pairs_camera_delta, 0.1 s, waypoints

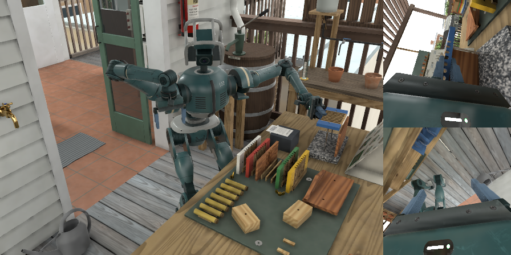R -92 -20 1515, 3 88 47, -93 20 -31, 110. L 635 -56 1657, 10 47 -88, 4 88 47, 15. Base. Camera 920, -3 -88 -47

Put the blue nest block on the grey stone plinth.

R: position x=+0 y=+0 z=+0 | L: position x=-2 y=+2 z=+1 rotation rx=+0.1 ry=-0.3 rz=+0.4 grip=-15 | base forward=+0 left=+0 turn_left=+0.0
